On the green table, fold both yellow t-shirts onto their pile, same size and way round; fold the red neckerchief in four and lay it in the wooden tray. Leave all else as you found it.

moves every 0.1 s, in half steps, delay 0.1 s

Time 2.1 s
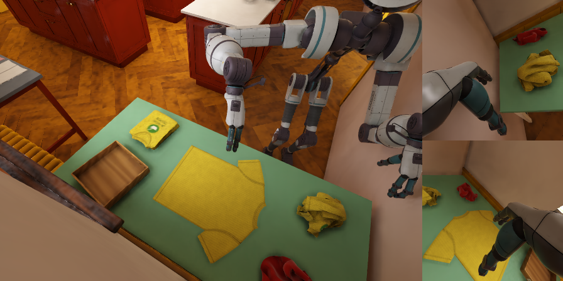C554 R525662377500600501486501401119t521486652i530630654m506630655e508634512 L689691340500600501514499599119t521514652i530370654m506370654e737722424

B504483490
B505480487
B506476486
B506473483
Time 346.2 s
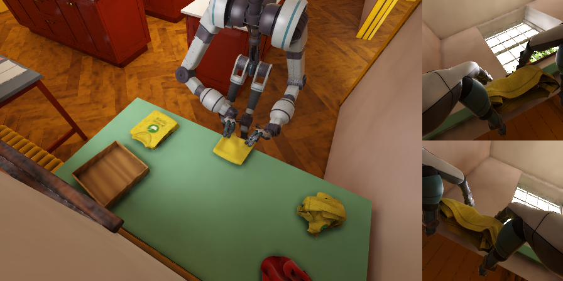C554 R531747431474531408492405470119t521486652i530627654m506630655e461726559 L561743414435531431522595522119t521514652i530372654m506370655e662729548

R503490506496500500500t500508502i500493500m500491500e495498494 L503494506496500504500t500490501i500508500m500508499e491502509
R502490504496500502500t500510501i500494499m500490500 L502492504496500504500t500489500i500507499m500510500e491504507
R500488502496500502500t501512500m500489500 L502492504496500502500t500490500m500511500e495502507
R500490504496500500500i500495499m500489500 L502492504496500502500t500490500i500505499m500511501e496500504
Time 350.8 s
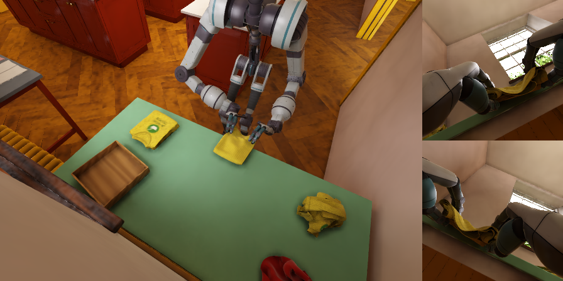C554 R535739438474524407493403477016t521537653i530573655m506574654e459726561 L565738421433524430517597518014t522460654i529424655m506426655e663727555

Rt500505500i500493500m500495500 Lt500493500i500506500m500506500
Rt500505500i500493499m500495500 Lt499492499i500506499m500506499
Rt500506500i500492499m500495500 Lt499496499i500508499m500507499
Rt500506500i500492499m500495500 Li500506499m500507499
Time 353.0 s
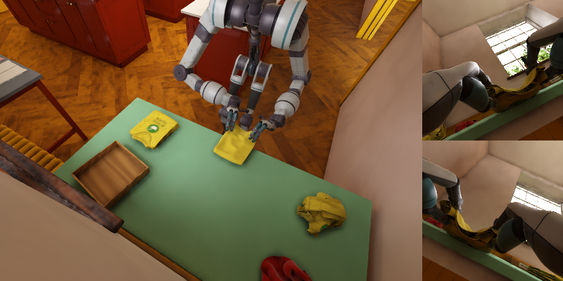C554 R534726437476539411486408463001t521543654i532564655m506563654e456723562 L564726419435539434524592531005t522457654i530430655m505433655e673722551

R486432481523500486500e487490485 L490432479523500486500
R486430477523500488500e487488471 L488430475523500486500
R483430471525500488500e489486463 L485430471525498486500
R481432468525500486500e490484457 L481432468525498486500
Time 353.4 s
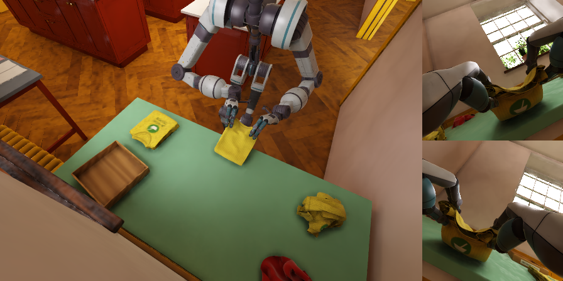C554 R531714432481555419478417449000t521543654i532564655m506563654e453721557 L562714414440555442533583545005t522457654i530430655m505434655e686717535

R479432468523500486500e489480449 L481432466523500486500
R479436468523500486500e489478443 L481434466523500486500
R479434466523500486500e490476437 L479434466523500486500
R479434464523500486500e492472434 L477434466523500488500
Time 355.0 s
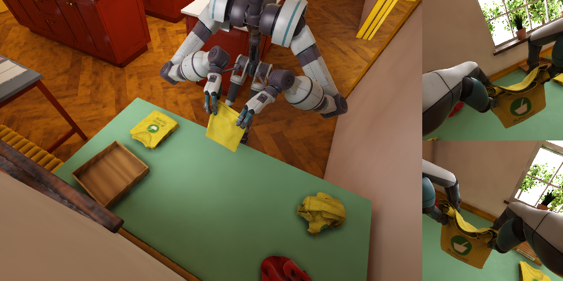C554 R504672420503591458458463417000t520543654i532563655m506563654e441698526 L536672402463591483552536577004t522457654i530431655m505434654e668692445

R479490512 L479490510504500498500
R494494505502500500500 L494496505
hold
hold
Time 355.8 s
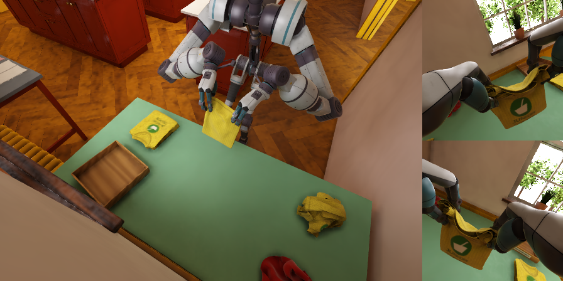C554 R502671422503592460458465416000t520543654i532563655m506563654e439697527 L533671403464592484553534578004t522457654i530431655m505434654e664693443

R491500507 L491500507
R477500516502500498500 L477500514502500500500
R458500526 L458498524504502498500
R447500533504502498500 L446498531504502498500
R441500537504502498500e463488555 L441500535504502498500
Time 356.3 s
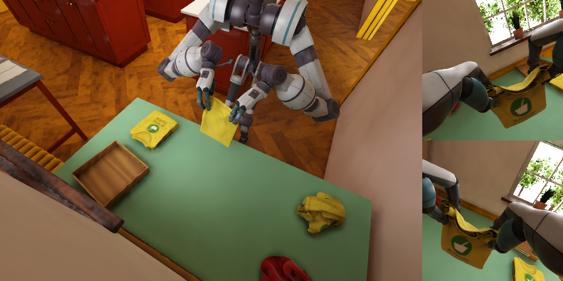C554 R496671425504592461458466416000t520543654i532563655m506563654e435697534 L528671406464592486554533578004t522457654i530431655m505434654e655695440

R443500537504502496500e463486557 L443502535504500498500
R443500537504502498500e465486561 L445498535506500495500
R445500535506502497500e469486559 L445498535
R443498535506502497500 L443498535504502498500
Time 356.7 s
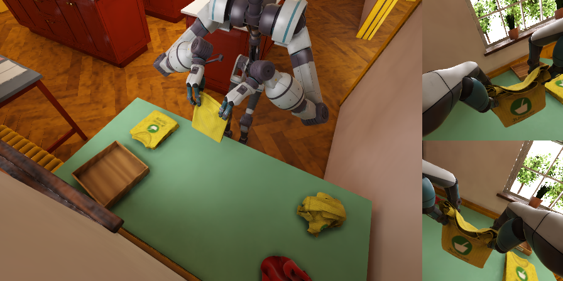C554 R485671433505593464456470416000t520543654i532563655m506563654e428694546 L516671414466593489554530579004t522457654i530431655m505434654e640698436

R443500537 L443502535504502498500
R445500537504500498500 L443500535506502497500
R445498537504502498500 L443498535506502497500
R445500537506502495500 L443498535504502498500
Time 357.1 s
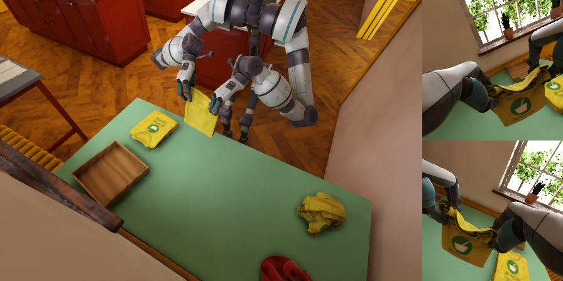C554 R474671440507594466454473415000t520543654i532563655m506563654e423691558 L505671421467594492556527579004t522457654i530431655m505434654e625699434

R445500537 L445500535504502498500
R443500537504502498500 L445500535504502498500
R443500537506502497500e474468569 L443500535506502497500
R441500537506502495500 L441502535506502495500
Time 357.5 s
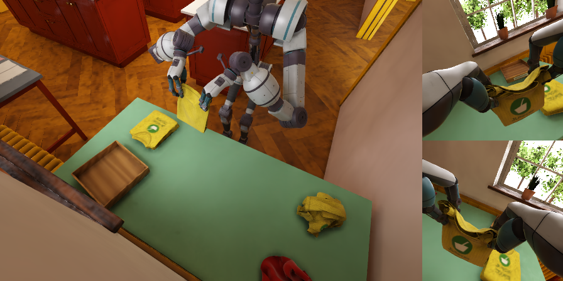C554 R463671448508595469453476415000t520543654i532563655m506563654e418687572 L494671428468595495557523579004t522457654i530431655m505434654e611700433

R439502539506502495500 L439500535506502495500e425492496
R437504542506502495500 L437504540506502495500e426494500
R437502542506500497500 L435504540506500497500e426494504
R437504542506500497500 L435506542506500497500
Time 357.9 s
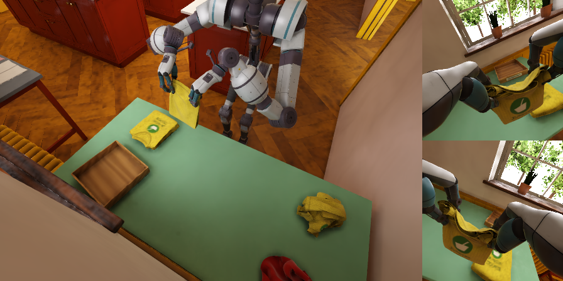C554 R451672456511596472451481415000t520543654i532563655m506563654e414680587 L481671436471596499559519579004t522457654i530431655m505434654e596699434

R437506542506502495500 L437506540506502495500
R439510541506502495500 L439508539506502495500e438486505
R441510539506502495500 L439508537506502497500e454464484
R445512537506502497500 L443510535506502497500e469446467
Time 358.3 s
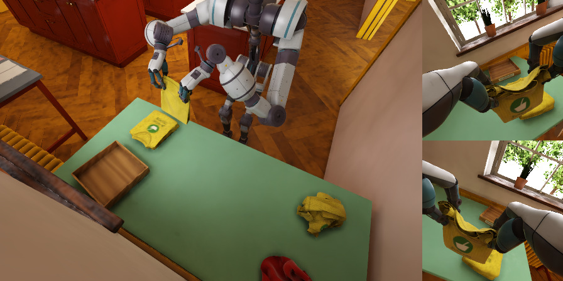C554 R439673464513596476450485415000t520543654i532563655m506563654e413671602 L469673444474596503560514579004t522457654i530431655m505434654e584696434

R447512535508502497500 L448512531506502497500e469450473
R453514532508500495500 L454514528506502497500e470460481
R458518528506500495500 L458518526508502497500e475464484
R464528523508502495500 L464526521510502495500e484464481
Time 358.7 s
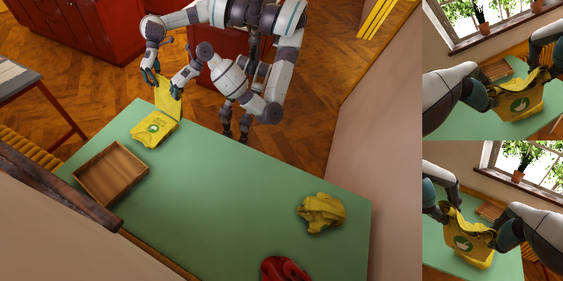C554 R429676471515597480449491414000t520543654i532563655m506563654e413664612 L459676450476597506561510579004t522457654i530431655m505434654e578687429

R469534517509502493500 L471534517509500493500e490464483
R479540510509500493500 L481540510509500493500e500468480
R486538505508500495500 L488536505508500495500e508470479
R494524503 L494522501506500497500e509482485
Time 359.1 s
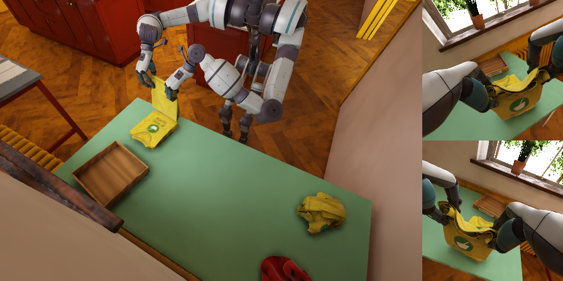C554 R423683474519597486448498414000t520543654i532563655m506563654e413663615 L453683454481597512561502579004t522457654i530431655m505434654e577680425

R498506502502500500500 L498506500e505492493
hold
hold
hold
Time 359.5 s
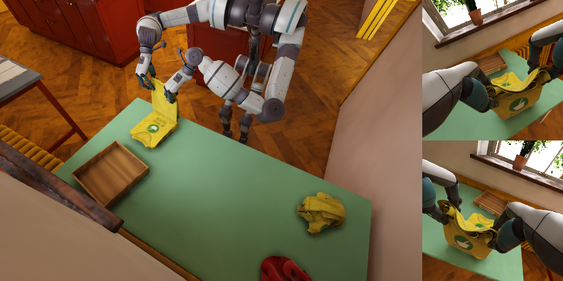C554 R423685475520597487448499414000t520543654i532563655m506563654e413663615 L453685454481597514561501579004t522457654i530431655m505434654e577679425

hold
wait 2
R498508496502500500500 L498508496502500500500
R495518490504500498500 L495518490504500498500
R488526481506500495500 L488528483508500495500
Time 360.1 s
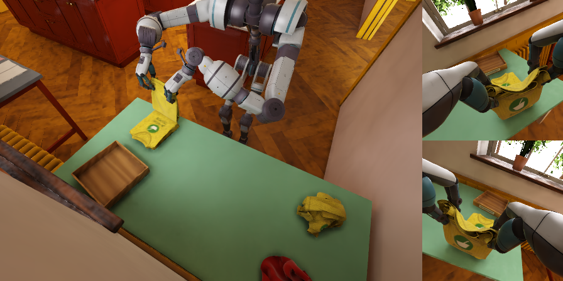C554 R423686475520597488448500414000t520543654i532563655m506563654e413664614 L453685454481597514561500579004t522457654i530431655m505434654e578680425

R484526473507500493500 L484528475508500495500
R477522466509500493500 L479524468509500493500
R473518462511500493500 L475518462511500493500
R470514460512500495500 L472512458511500493500
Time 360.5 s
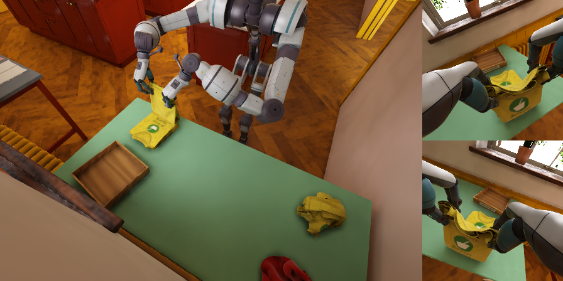C554 R419690469524597493448507415000t520543654i532563655m506563654e413670604 L449691449485597520561493579004t522457654i530431655m505434654e576680426

R470514458511500493500 L472514458511500493500e484486497
R472512458509500493500 L472514458509500493500
R474514460509500493500 L472516458509500493500
R475518462512500495500 L472516460510500495500
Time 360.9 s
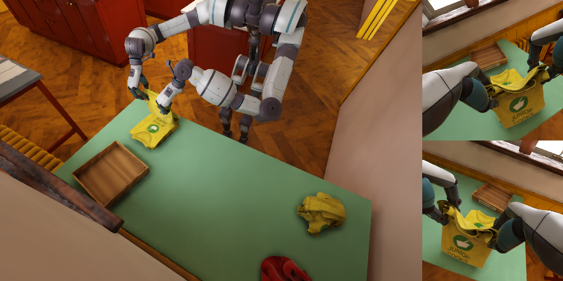C554 R414693461529596500449516415000t520543654i532563655m506563654e412675591 L444694441491596527561484578004t522457654i530431655m505434654e572678426

R473522462512500495500 L475520462512500495500
R475524462509500493500 L477524462511500493500
R475526464509500493500 L477526464509500493500
R475526464509500493500 L475526466509500493500
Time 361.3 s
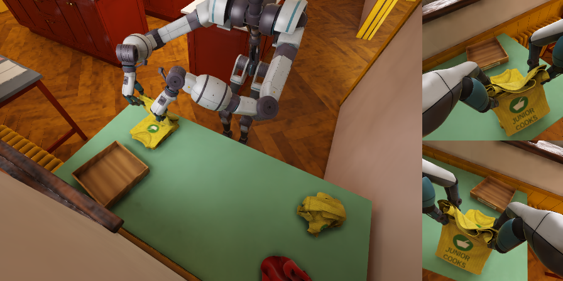C554 R409698454534594508450525417000t519543654i532563655m506563654e412677579 L439698433495594535560474576004t522457654i530431655m505434654e567676427

R477530466512500495500 L477530466509500493500
R479530468512502495500 L479530468511500493500
R479532470511500493500 L481532470509498493500
R479534472509500493500 L481534470509498493500
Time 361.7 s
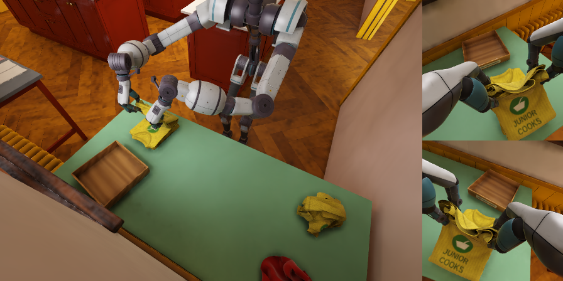C554 R405704448539591515451534420000t519543654i532563655m506563654e414679568 L435704427500591542558466573004t522457654i530431655m505434654e562675429

R480538474509500493500 L480536474510500495500
R482540474510500495500 L482540474510500495500
R482540475510500495500 L484540475509500493500e473490510
R486542477510500495500 L486542475509500493500e471488511
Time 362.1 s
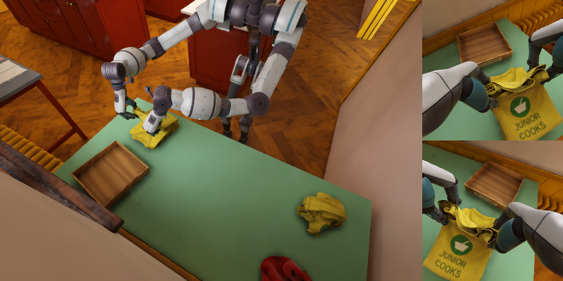C554 R401711443543587522454542422000t519543654i532563655m506563654e415680558 L431711422504587548557458571004t522457654i530431655m505434654e556674432

R486542479511500493500 L486542479509500493500e471490513
R488544481511500493500 L486546483509498493500e469494517
R488542483509500493500 L488544483509498493500
R491536487508500495500 L491536487508500495500
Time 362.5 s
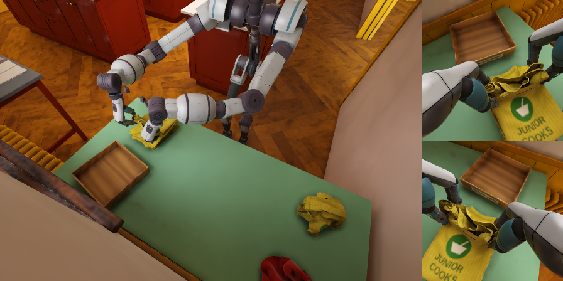C554 R399719439548583528456550426000t519543654i532563655m506563654e417680550 L429720418509583555554450568004t522457654i530431655m505434654e549672435

R493528493506500497500 L495526492506500495500e482488506
R498514496 L498514496e494488501
R500506500
hold
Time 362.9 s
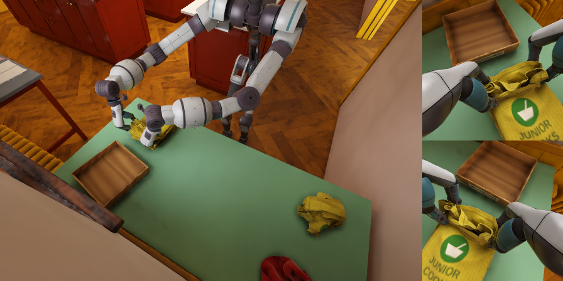C554 R398724438550581531457554427000t519543654i532563655m506563654e418680547 L428724417511581558553446566004t522457654i530431655m505434654e547670436

hold
hold
hold
R498498498 L498500498
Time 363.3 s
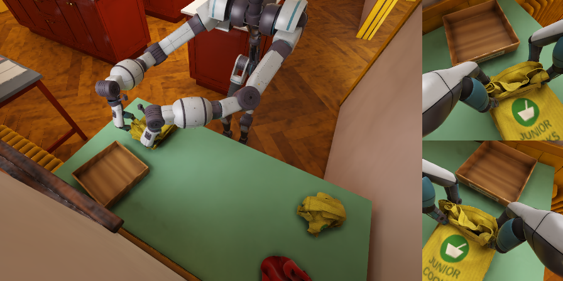C554 R398724438550581531457554427000t519543654i532563655m506563654e418680547 L428724417511581558553446566004t522457654i530431655m505434654e547670436

R495498494 L496498496e497486494
R493496493 L493498493e495478492
R493498493 L495498490e495478492
hold
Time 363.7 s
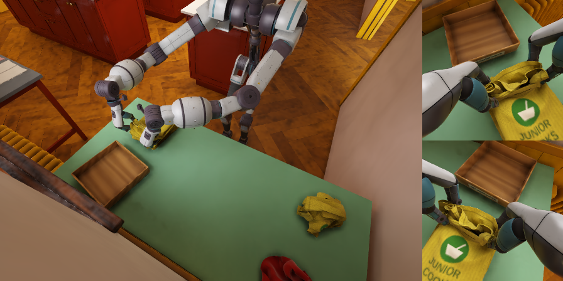C554 R397724437550581531457554427000t519543654i532563655m506563654e418680545 L427724416511581558552446566004t522457654i530431655m505434654e546667435

hold
hold
hold
hold
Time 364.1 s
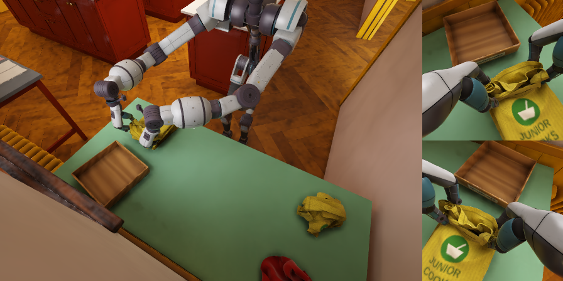C554 R397724436550581531457554427000t519543654i532563655m506563654e418680545 L427724416511581557553446566004t522457654i530431655m505434654e546666435

hold
R500500498t504524492i497485494 L498500498t501476492i499513495
R500498498t503516495i497493497m500502499 L498498498t501484495i500507497m501500499e501488494
R498496498t502501498i499509500m500513501 Lt500499498i500495499m500489500e501482490
R498496498t502491499i499519499m500515500 L500496496t499510499i500487500m500487500
Rt502487500i499519499m500515501 Lt499512499i500487500m500485500e501486494
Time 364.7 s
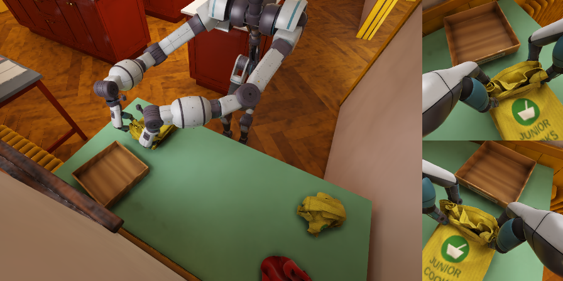C554 R396723436550581531457554427005t520544653i531568655m506570654e418679545 L427723415511581557552446566010t522457653i530427655m506428654e546664433

R500498498t502486500i498517498m500512500 L498496498t499512500i500489500m500487500
R500498498t501494500i499507500m500507501 Lt500506500i500495500m500491501e501482492
R500498498t500499500i500501500 L498498500t500501500i500499500m500494501
R500498498502500500500i500498501 L500498498t500499500i500502500m500496501
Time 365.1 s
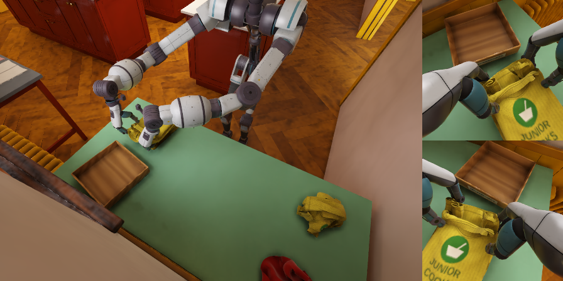C554 R396722436549581531457554427035t522530653i530586654m506584654e418679544 L426722415511581557552446566034t521470653i530414655m506415654e546661432

R498498498t500502500 L498498500
R498496498t500501500 L498498498t500499500
R500498498 L498498498m500499500
L500498500t500497500i500502500
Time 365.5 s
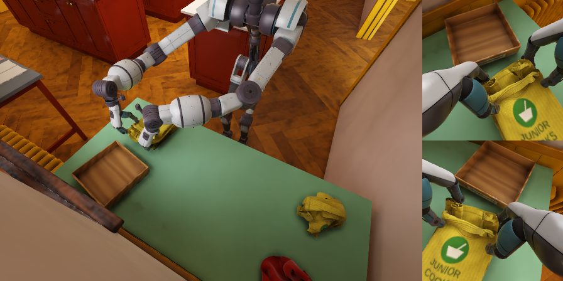C554 R396722435550581531457554428032t522532653i530584655m506584655e418678543 L426722415511581557552446566034t521469653i530416655m506413654e546660432

Lt500494499i500504499m500502499
Lt501492498i500506498m500504499
Li500504499
Lt500498500
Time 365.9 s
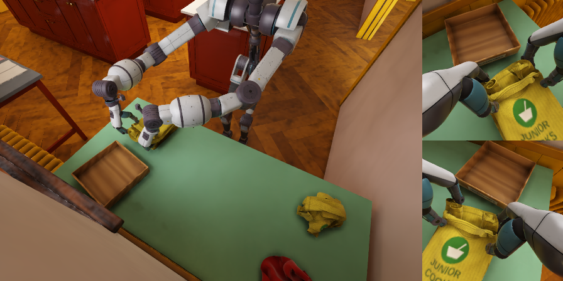C554 R396722435550581531457554428032t522532653i530584655m506584655e418678543 L426722415511581557552446566024t522462652i530421653m506415654e546661432

Lt500501501i500499501m500500501
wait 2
Lt500501500i500501500m500501500
R498500498 L498500496e498490498
R493500493 L493500493e492482499
R489498485 L489498485t500501500e484474501
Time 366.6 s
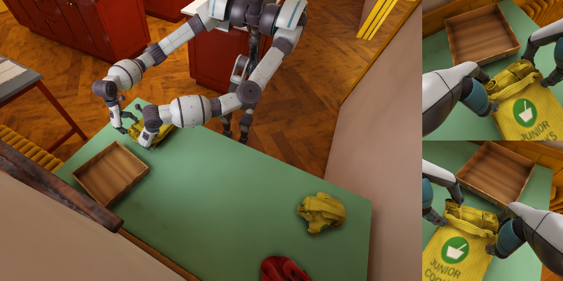C554 R396722435550581531457554428032t522532653i530584655m506584655e419678543 L426722414511581558552446566025t522464653i530421654m506416654e545659432

R486498479 L484500479e475468508
R482498475 L484500475i500499500e469464511
R482500474498502500500 L482498474e465464515
R482500474 L482498475e464466519
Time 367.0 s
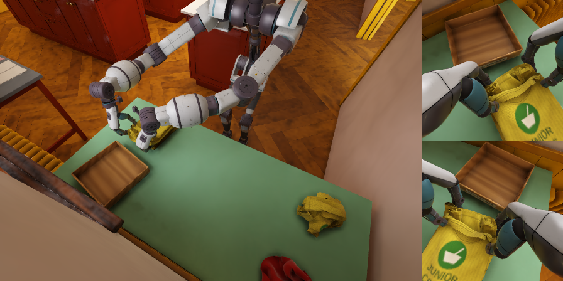C554 R393721431550581531457554428032t522532653i530584655m506584655e419676537 L423722410511581558552446566026t522464653i530420654m506416654e539652434

R482498475 L482498474e462470525
R482494475498500502500 L482496474496500502500e460476530
R484496475496500502500 L484498473t500501500e459484534
R484498475496500502500 L484498475496500502500e455484540
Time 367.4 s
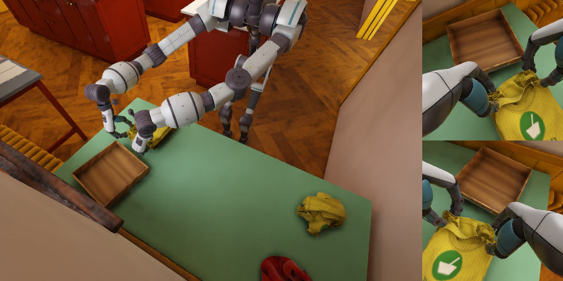C554 R389721426550581530457554427032t522532653i530584655m506584655e421673531 L419721405511581557553447566026t522464653i530420654m506416654e530647440

R484498479 L484498477
R486496479498500502500 L484496479496500502500t500503500i500496500m500499500
R487496485498500504500 Le449478557
R489496487 L498500496
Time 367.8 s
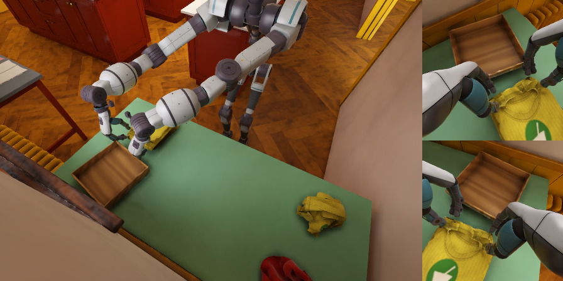C554 R386721421549582529456552427032t522532653i530584655m506584655e422670526 L417721400509582556554448567029t521466653i530418654m506416654e519643452

R495496490498500502500
hold
hold
hold
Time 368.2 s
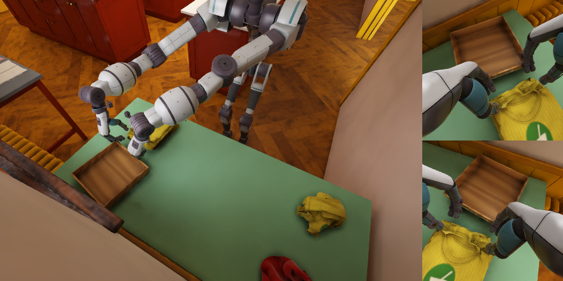C554 R385720420548583528456551426032t522532653i530584655m506584655e422669525 L417720400509583556554449567032t521468653i530416654m506416654e518642453

hold
hold
R498490500496500502500 L499490494496500502500e538508454
R496480498494498505500 L497478490492500503500e560510432
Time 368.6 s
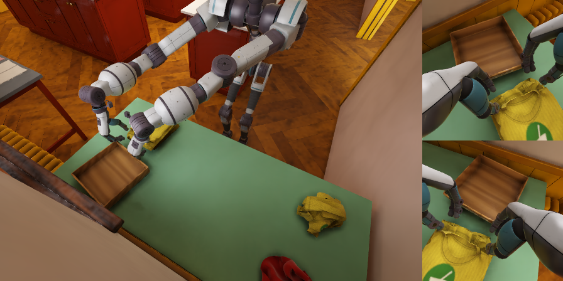C554 R385720420548583528456551426032t522532653i530584655m506584655e422670525 L416720400509583555554449567032t521468653i530416654m506416654e520643450

R494464501491498507500 L503462484489500507500e579506415
R496454502485498509500 L501450490487500511500
R493444513481500514500 L509440491481498514500
R500442520477500514500 L515438507479500516500
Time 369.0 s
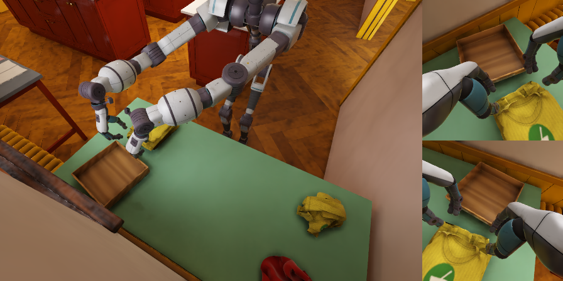C554 R384713419543588521454542422032t522532653i530584655m506584655e419671532 L416713397505588548556458571032t521468653i530416654m506416654e536643434

R507444530475502514500 L523442516477500518500
R513444537475500514500 L530444523477500518500e598478431
R517454537479500514500 L531454527481500516500
R515464533485500509500 L527464528487500511500
